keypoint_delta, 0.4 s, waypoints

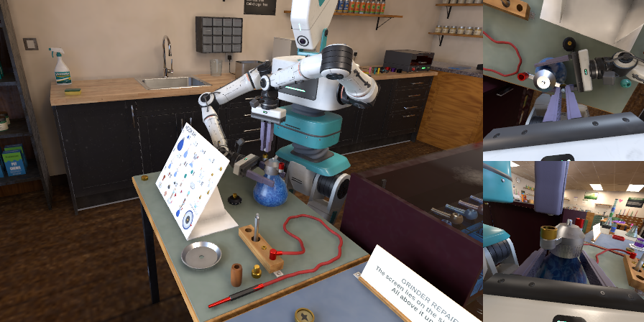R 159 586 1120, 83 14 -54, -54 0 -84, 85. L 114 481 1182, 0 100 0, -81 0 58, 11. Base. Camera 687, 1 42 91, 100 -3 0

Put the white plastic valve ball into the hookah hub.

R500503500497501497502502504 L500514500506501497499501502 B500500500
